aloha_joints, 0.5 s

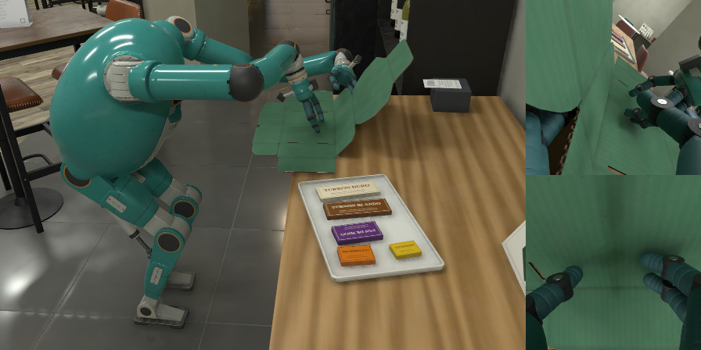R joints 121 45 -78 98 71 -86 -9, 588 -33 805, 39 -5 -92, 2 100 -5, 57, tips 0 -39 145, 12 33 145, -12 37 147. L joints 83 31 4 50 102 -91 48, 672 91 859, 2 -99 -14, -82 -9 56, 49, tips 0 32 145, 12 -35 147, -12 -34 147. Torso joints 310. Base. Camera 615 -1522 1487, -12 86 -50, 99 11 -3
[1.457, 0.539, 0.073, 0.868, 1.784, -1.580, 0.840, 0.39, 0.000, 0.032, 0.145, 0.012, -0.035, 0.147, -0.012, -0.034, 0.147, 2.104, 0.791, -1.370, 1.718, 1.238, -1.500, -0.149, 0.45, 0.000, -0.039, 0.145, 0.012, 0.033, 0.145, -0.012, 0.037, 0.147, 0.310, 0.000, 0.000, 0.000]

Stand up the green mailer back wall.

[1.219, 0.541, 0.082, 1.346, 1.644, -1.489, 0.357, 0.58, 0.000, 0.046, 0.146, 0.012, -0.046, 0.147, -0.012, -0.048, 0.147, 2.096, 0.770, -1.392, 1.701, 1.224, -1.505, -0.147, 0.55, 0.000, -0.039, 0.145, 0.012, 0.058, 0.149, -0.012, 0.037, 0.146, 0.310, 0.000, 0.000, 0.000]
